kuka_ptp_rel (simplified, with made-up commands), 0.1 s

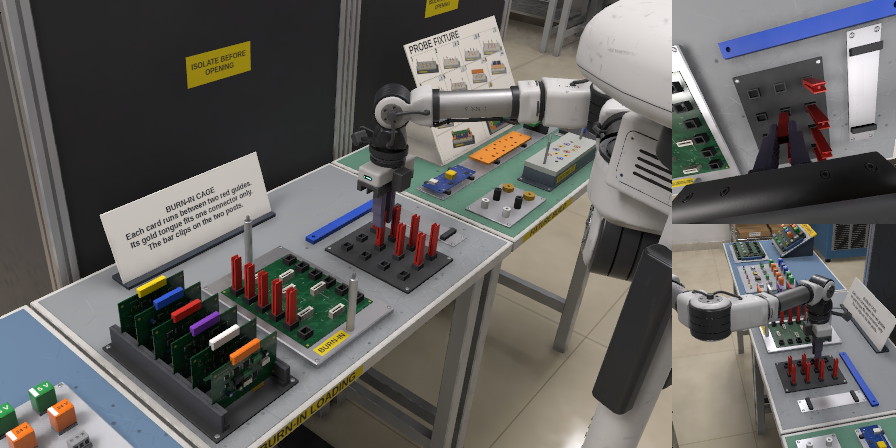R joints 54 95 -97 105 -87 83 -146, 735 -22 79, 0 0 -100, 28 -96 0, 14. Torso joints 641. Base. Camera -121 686 737, 70 -49 -52, -55 -83 5

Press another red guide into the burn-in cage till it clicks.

PTP_REL {A1 -0.98, A2 0.58, A3 0.62, A4 2.09, A5 0.53, A6 0.26, A7 3.07}
GRIP(0.0)
